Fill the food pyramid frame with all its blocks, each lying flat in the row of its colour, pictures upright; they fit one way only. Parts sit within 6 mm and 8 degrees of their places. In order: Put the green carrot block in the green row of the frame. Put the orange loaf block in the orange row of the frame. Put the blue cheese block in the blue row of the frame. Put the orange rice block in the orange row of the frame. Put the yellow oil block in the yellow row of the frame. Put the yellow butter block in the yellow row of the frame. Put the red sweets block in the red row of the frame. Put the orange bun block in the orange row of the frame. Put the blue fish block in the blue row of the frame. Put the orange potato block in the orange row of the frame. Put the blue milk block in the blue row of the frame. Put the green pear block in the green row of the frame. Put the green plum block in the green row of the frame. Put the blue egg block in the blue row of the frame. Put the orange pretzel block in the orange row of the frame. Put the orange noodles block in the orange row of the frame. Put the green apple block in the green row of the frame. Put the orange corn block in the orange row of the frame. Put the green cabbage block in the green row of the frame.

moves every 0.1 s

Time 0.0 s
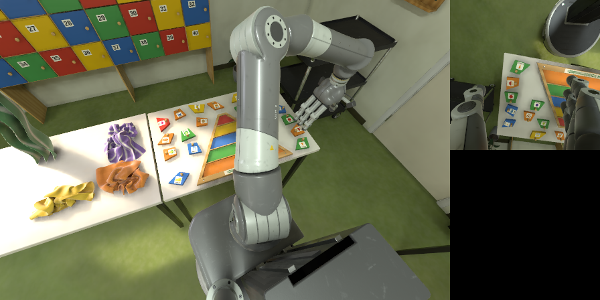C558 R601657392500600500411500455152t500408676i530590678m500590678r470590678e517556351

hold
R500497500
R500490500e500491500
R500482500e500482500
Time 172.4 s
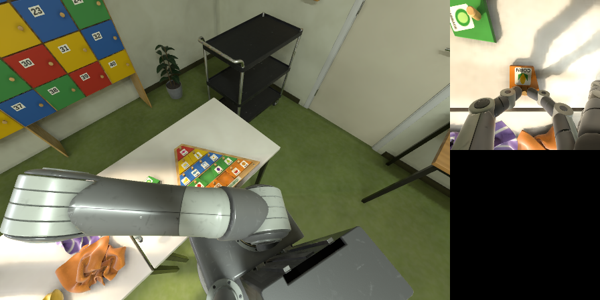C558 R393727302500600500566500425008t500482676i530622659m500513678r470623659e434574270

R500499500t500521490i500492506r500492506
R500493500t500521490i500492506r500492506
R501485501i500492506r500492506
R505477502500502500500i500492505r500492505e510482499
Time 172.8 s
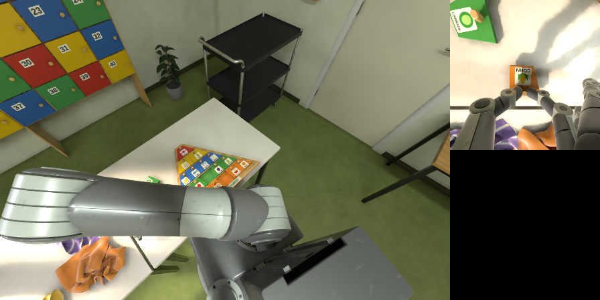C558 R393724302500600500566500425007t500483676i530613667m500513678r470613666e435571269

R511473505500505500500i500492505r500492505e513477500
R526476512500511500500i500492505r500492505e515475504
R542482520500517499500i500492505r500492505e516475511
R553490525500522499500i500494503r500492504
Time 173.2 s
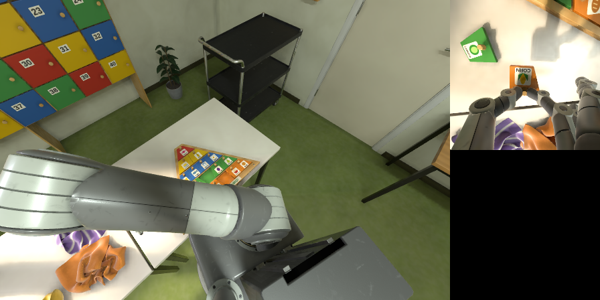C558 R404714307500600500553500415007t500483675i530603673m500513678r470603672e441560272

R557497527500524500500
R558500527500525500500
R559500528499525499500i500497501r500496501
R559500528499525499500
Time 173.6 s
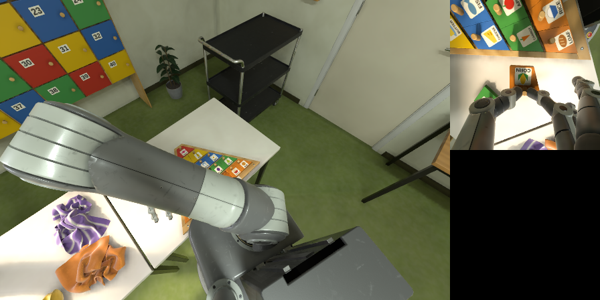C558 R429713319499600500517500401007t500483675i530598675m500513678r470597675e448553285

R559500527500525499500i500496502
R557500526500524499500
R557500526499523499500
R557500527499524500500e524495543
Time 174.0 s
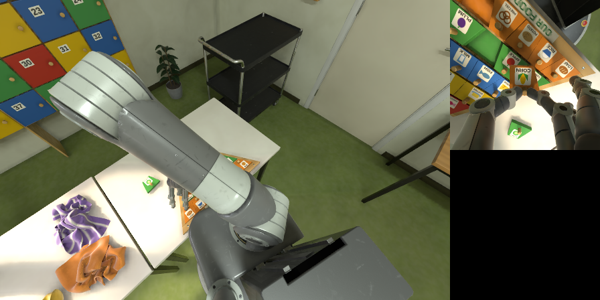C558 R455713331500600499480499402007t500483675i530595676m500513678r470594676e457549304

R558500528500524500500e526497541
R559500527500524499500e527499539
R559500526500525499500e526501535
R555502525500523500500e524504532
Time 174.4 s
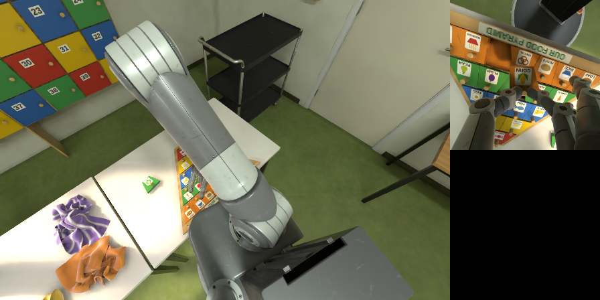C558 R480713343500600499445499417007t500483675i530595677m500513678r470594676e469548321

R548504522500520500500e520507530
R534509516500514499500e512511525
R518515509500508499500e503516521
R507516503
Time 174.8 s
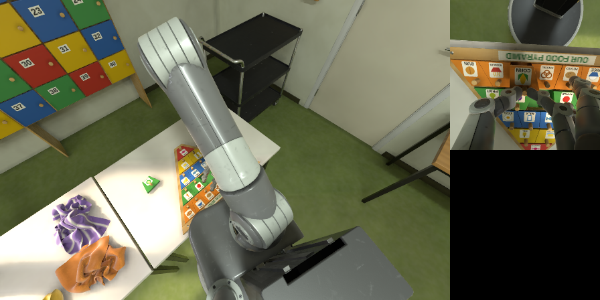C558 R496717350499600499428498431007t500483675i530595677m500513678r470594676e475553333

R501513501
R500507500
hold
hold
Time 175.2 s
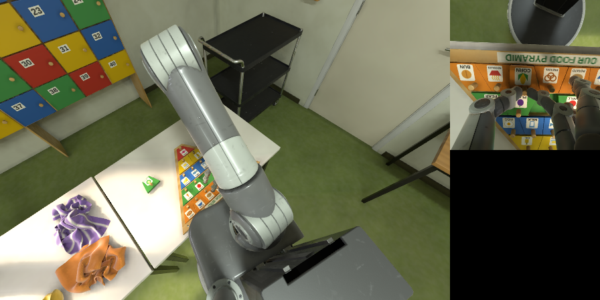C558 R496721351500600499427499431007t500483675i530595677m500513678r470594676e473557336

hold
hold
R500500499501499501500
R500501499
R500503499501499500500
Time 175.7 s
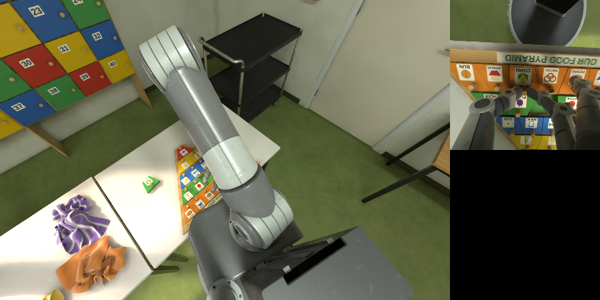C558 R496721350499600500428499431007t500483675i530595677m500513678r470594676e473557336

R500505500
R500505500
R500505501
R500505500
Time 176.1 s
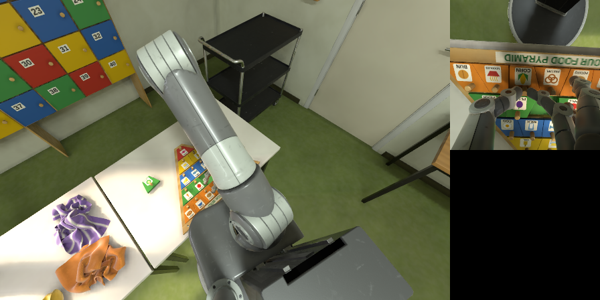C558 R496723350499600500428499430007t500483675i530595677m500513678r470594676e470560336

R500505500
R501503500
hold
R500500500
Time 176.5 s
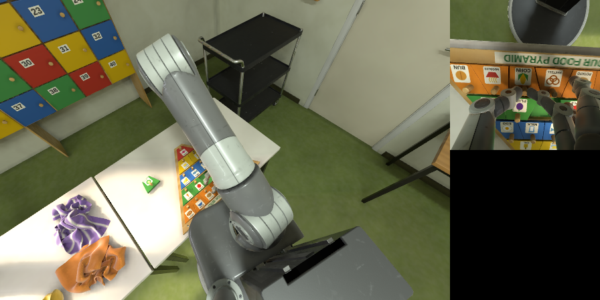C558 R496725350499600500428499430007t500483675i530595677m500513678r470594676e469562337

hold
hold
Re507498503
Re516495507
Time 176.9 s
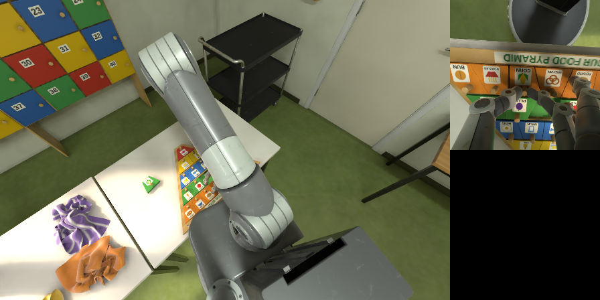C558 R496725350499600500428500430007t500483675i530595677m500513678r470594676e471561338

Re520494509
Re520495509
Re519495509
Re518496508
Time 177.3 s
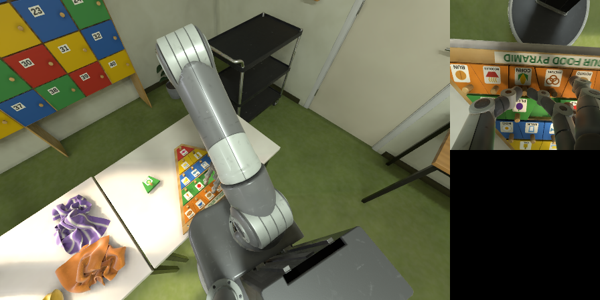C558 R496725350499600500428500430007t500483675i530595677m500513678r470594676e479559341

Re517497507
Rt500517492m500474487e515498506
R500501499t500507497m500490496
Rt500499500m500501500
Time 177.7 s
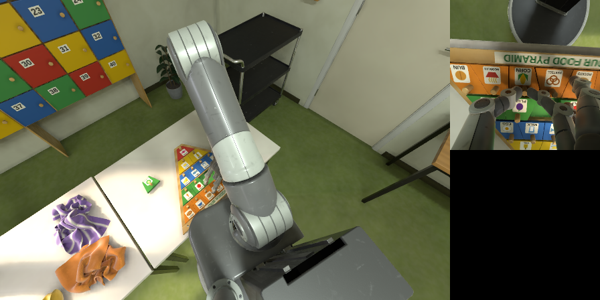C558 R496725350499600500428500430008t500483675i530595677m500514678r470594676e484558344

R500501500t500498500m500502500
Rt500497500m500503500
R500496500t500496500m500503500
R499489499t500489500i500514493m500511500r500513494
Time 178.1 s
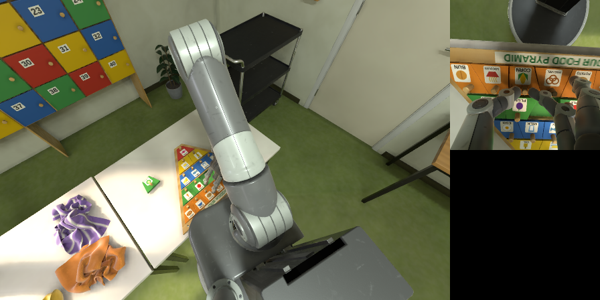C558 R496724350499600500428500430015t500479676i530595677m500517678r470595676e485557343

R496481499500503500500t500491500i500518490r500520489
R491477499500509500500t500494500i500517490m500507500r500517490
R478479498500521500500i500513491r500516489
R465484496500533500500i500512491r500511492
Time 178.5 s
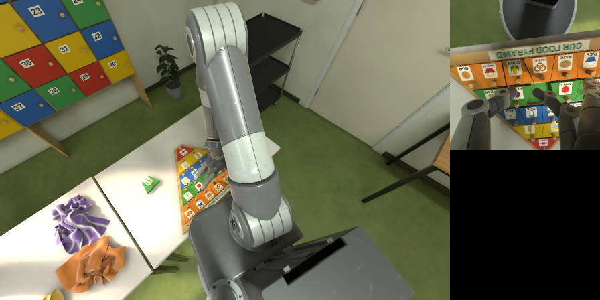C558 R489714350499600501414500449031t500472676i530616665m500526678r470617663e495548339

R454491495499542500500i500510492r500509493
R448497494499546500500i500507494r500505496
R447500494500547501500
R447501494500548501500r500502498
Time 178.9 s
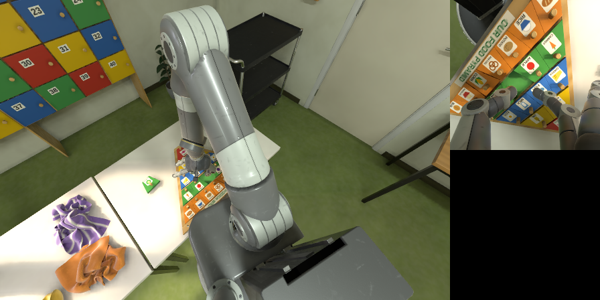C558 R467713347500600501402500517031t500472676i530624658m500526678r470624658e486547333

R448500494500548500500
R448500494500548500500
R447500494500548501500
R448500494500547501500
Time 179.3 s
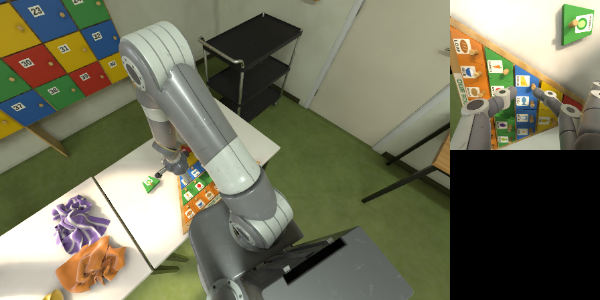C558 R444713344501600501440500580031t500472676i530624657m500526678r470624657e470550325

R448500494500547501500
R448500494500548501500
R448500494500548500500
R448500494501547500500
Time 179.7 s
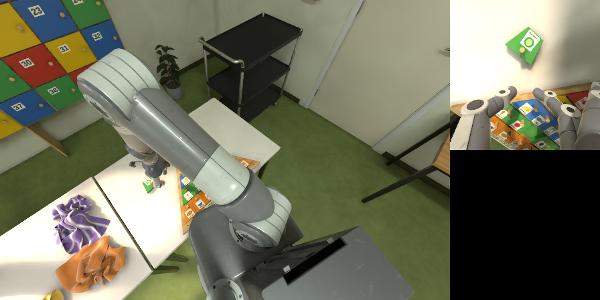C558 R420713342501600500510500599031t500472676i530624657m500526678r470625657e455555313

R451501494501544501500
R457503495501539501500
R470508497501527501500
R484513499500514501500
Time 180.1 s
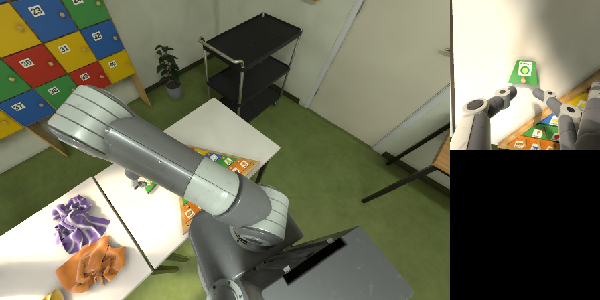C558 R404716340501600500558500582031t500472676i530624657m500526678r470625657e444563302

R494514500500506501500
R499512500
hold
R501502500
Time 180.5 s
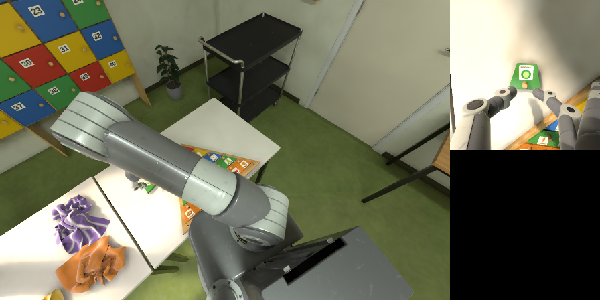C558 R403720340500600500560500580031t500472676i530624657m500526678r470625657e441567302

hold
hold
R500504501t500503500m500496500
R500509501t500504500m500495500
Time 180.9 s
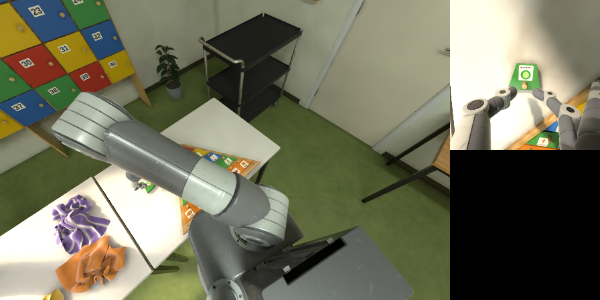C558 R403721340500600500560500580030t500472676i530624657m500525678r470625657e441568303

R500513501t500504500m500495500
R500514500t500504500m500495500
R500511500t500504500m500495500
R500506500t500504500m500495500
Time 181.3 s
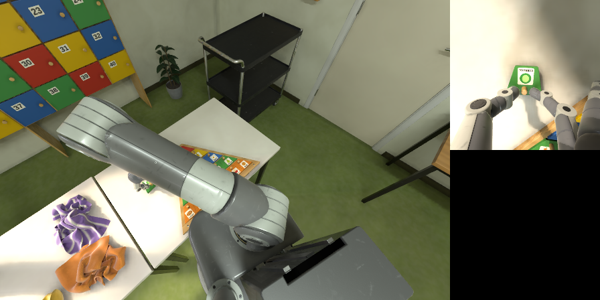C558 R403726340500600500560500580017t500477676i530624657m500518678r470625657e439572304

R501503500t500504500m500495500
Rt500504500m500495500
Rt500504500m500495500
Rt500499500m500499499
Rt500507497i500498501m500487494r500497503
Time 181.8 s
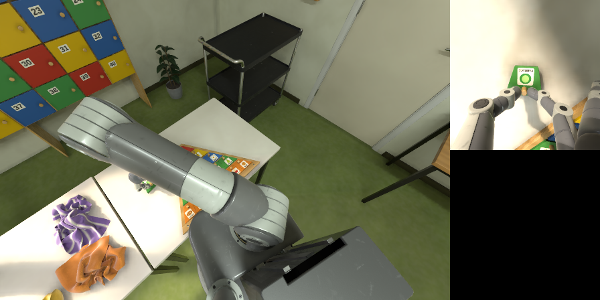C558 R403727340500600500560500580011t500481676i530624657m500514679r470625657e439572305

Rt500515494i500495504m500476488r500494505
R500499500t500521490i500493506m500469483r500493506
R500493500t500520491i500492506r500492506
R500485500500499500500t500520491i500492506m500470484r500492506
